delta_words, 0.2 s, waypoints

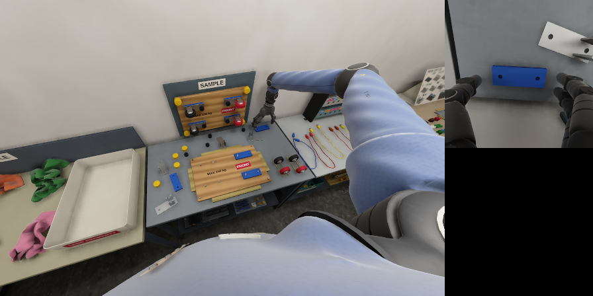R 318 811 855, 0 100 0, -95 0 -30, 137, tips 0 -81 177, 15 78 178, -15 79 178. Camera 863, 0 79 61, 100 0 0

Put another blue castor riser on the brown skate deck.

R left 1 down 4 tipaway 1 open 1t500499500i500500500m500500500
